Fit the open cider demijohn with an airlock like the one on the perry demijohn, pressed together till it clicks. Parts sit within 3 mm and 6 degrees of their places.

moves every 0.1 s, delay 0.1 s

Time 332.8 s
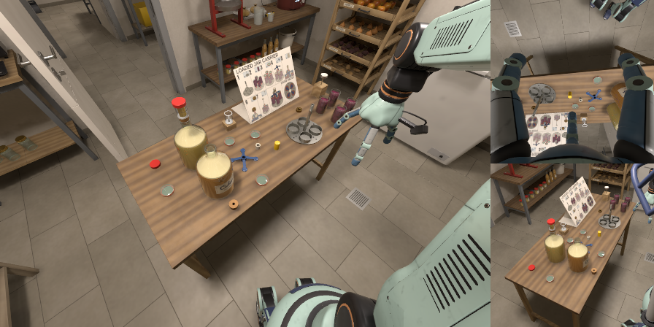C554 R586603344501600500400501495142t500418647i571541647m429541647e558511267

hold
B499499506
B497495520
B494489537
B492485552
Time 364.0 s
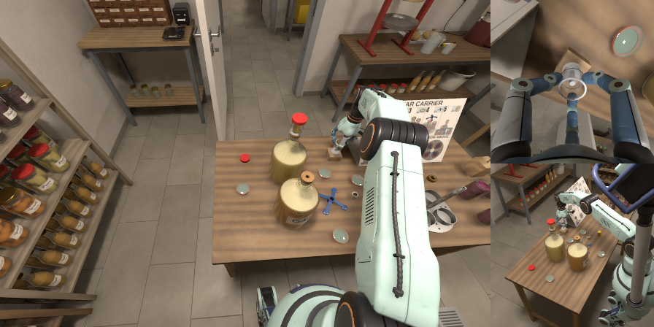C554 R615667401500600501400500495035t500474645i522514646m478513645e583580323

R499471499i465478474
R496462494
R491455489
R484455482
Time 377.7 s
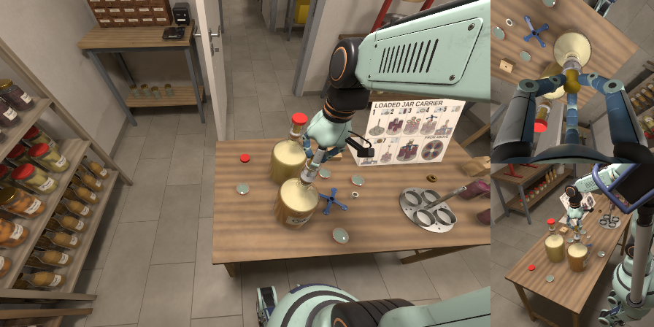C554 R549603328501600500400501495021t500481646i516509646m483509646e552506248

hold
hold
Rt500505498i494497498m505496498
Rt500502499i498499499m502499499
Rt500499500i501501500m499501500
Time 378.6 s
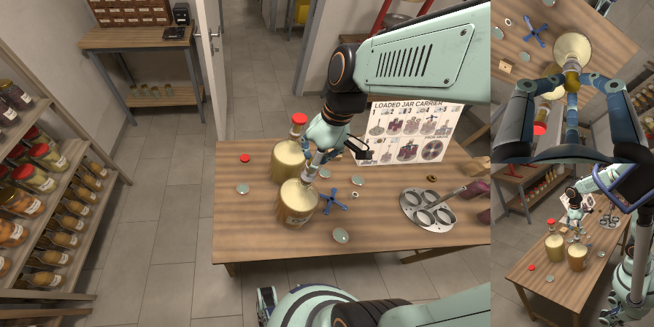C554 R549604328501600500400501495029t500477646i519511646m480511646e552506248

hold
Ri501501500
hold
hold
R499491501t500488500i511507500m489506500
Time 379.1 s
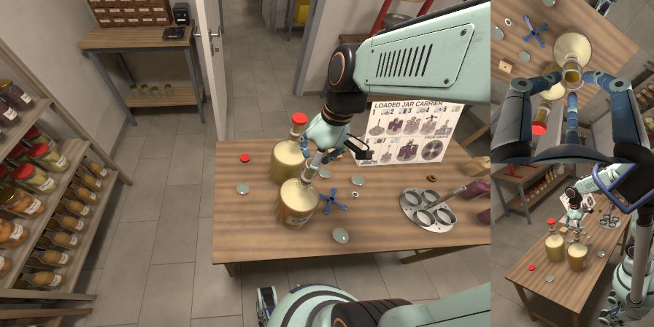C554 R549604328501600500400501495038t500473646i524513646m477514646e552506248

R495483505t500484500i514509500m485508500
R484482515
R472487526t500493500i507504500
R465497532m497502500
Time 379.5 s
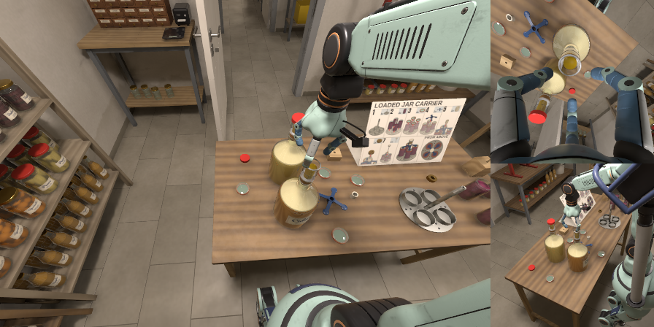C554 R542597335501600500400501496069t500457646i537522647m463521646e551507252

R462507533
R463515531
R464520531
R465525531
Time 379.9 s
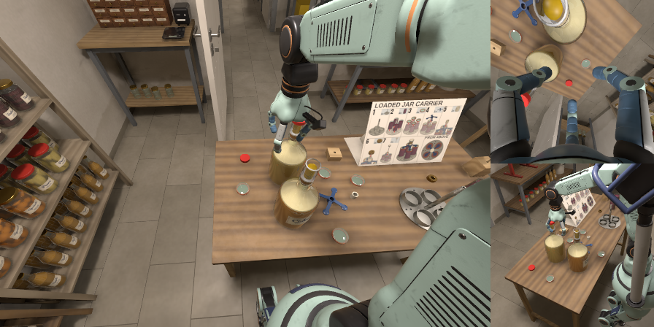C554 R526602349501600500400501495071t500457646i538522647m462522646e546512269

R467528531500500501500
R471531530
R473533530
R477535531
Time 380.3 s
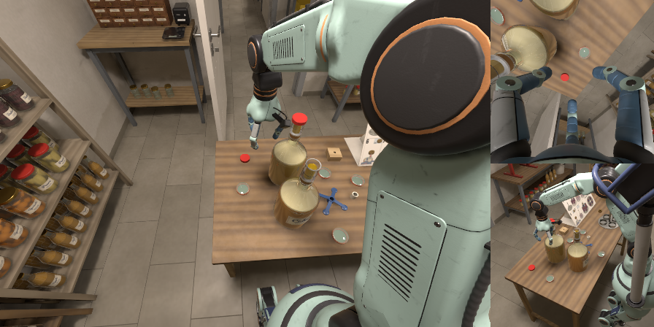C554 R513615363501600499400501495071t500457646i538522647m462522646e538521286

R479537532
R483537532
R486539532
R489540531501500501500
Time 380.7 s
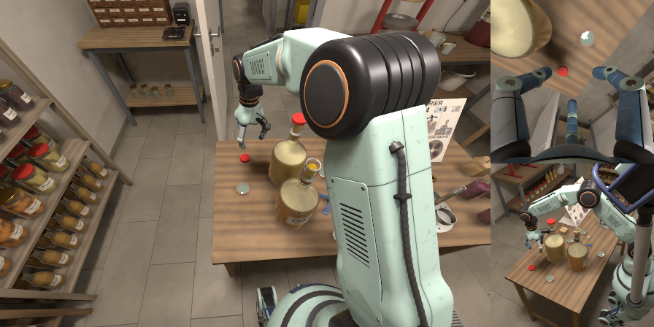C554 R505632377501600499400501495071t500457646i538522647m462522646e531536302

R492542531
R495543531
R497544529
R498546526
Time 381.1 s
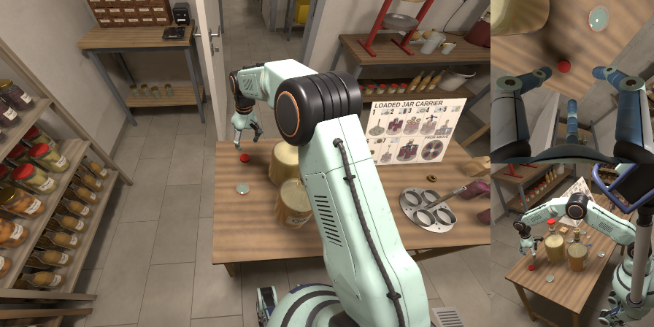C554 R502650390501600499400501495071t500457646i538522647m462522646e527554314

R500548523
R501548517
R501546512
R501536506
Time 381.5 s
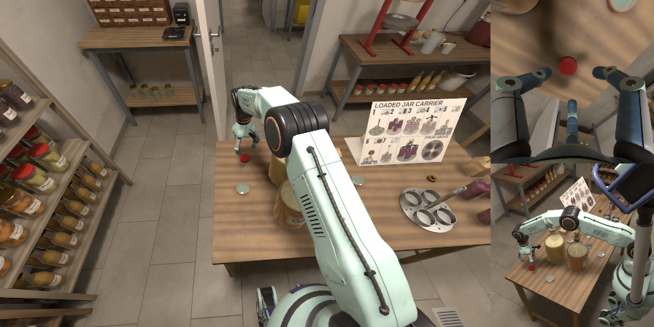C554 R502671398500600499400500495071t500457646i538522647m462522646e526573322

R502524502
R501512500
hold
hold
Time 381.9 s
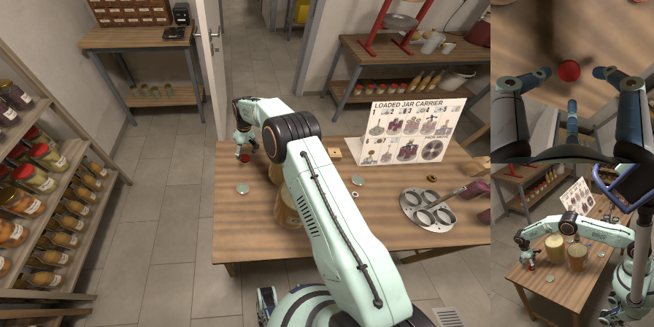C554 R502677398500600500400500495071t500457646i538522647m462522646e525577323

hold
R502507503
R503515505
R502523504
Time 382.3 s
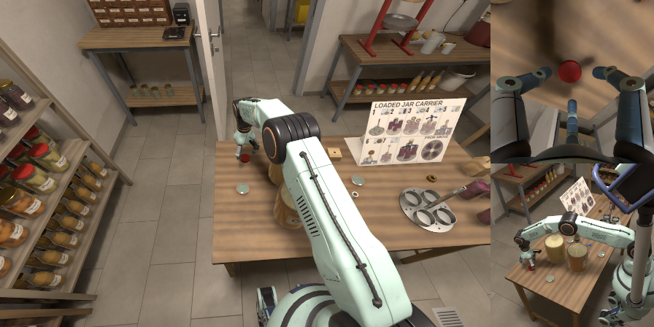C554 R503681399500600500400500495071t500457646i538522647m462522646e526580324

R501525503t500506500i495497500m505497500
R500521501t500512500i490494500m510494500
R500514500t500512500i490494500m510494500
R500506500t500512500i490494500m510494500
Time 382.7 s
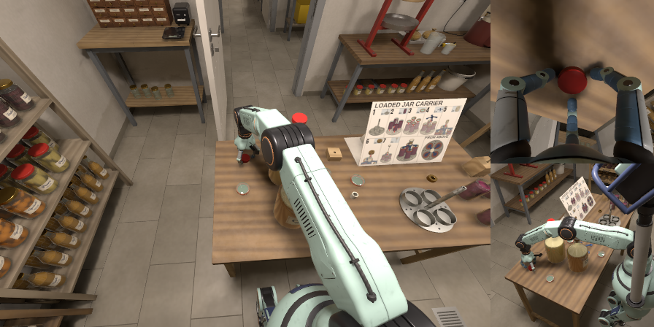C554 R503689400500600500400500495053t500466646i530517647m469518646e526588325

Rt500503499i495497499m504498499
R500500500t500513495i483490493m517490493
Rt500524489i469482482m530483483
R500499500t500531485i463478475m537479476
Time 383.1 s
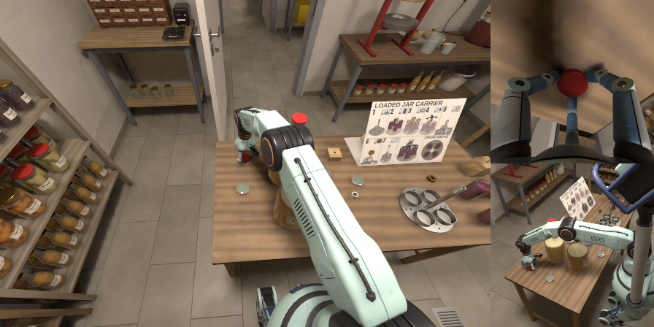C554 R503690400500600500400500495044t500471646i526515646m474515646e526588325

R500491500i464479476m536480477
R500481500
R499468498t500529485
R499460495
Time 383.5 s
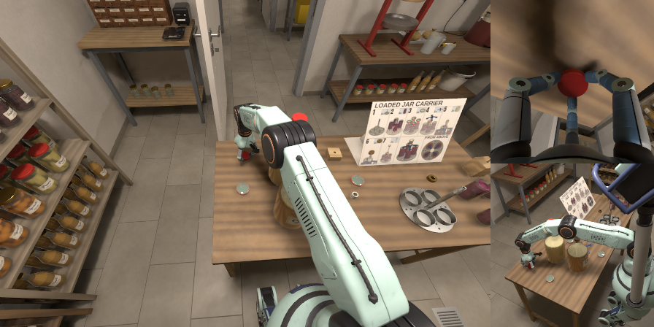C554 R503682399500600500400500495042t500472645i526515646m474515645e526581324

R499452492
R499451488
R500451484
R501453481
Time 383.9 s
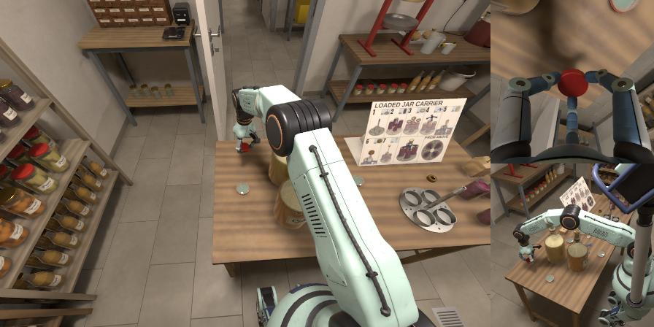C554 R503661394500600501400500495042t500472645i526515646m474515645e527562319

R502453478
R504455475
R506457473
R508457471
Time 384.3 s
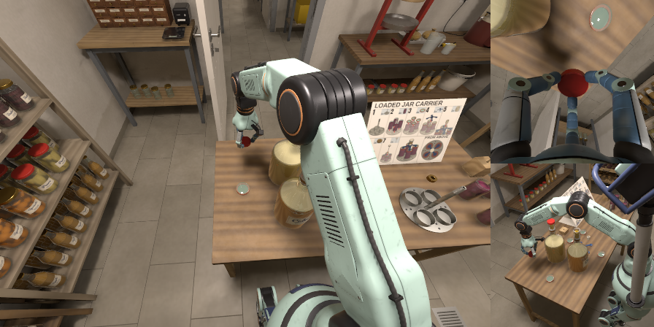C554 R504641384500600501400500495042t500472645i526515646m474515645e530543308

R511458470
R514461471
R516461470
R518463470
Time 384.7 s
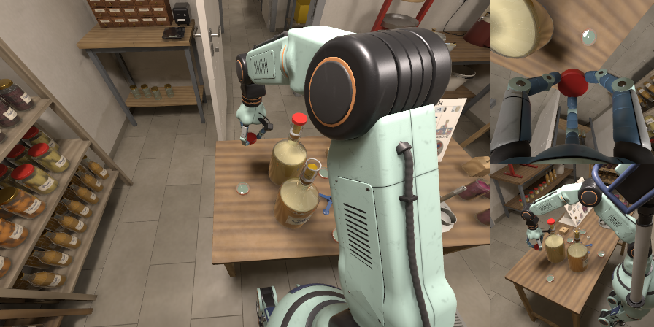C554 R510623370500600501400500495042t500472645i526515646m474515645e535527293

R521465470
R524465469
R526466469
R527469470499500500500
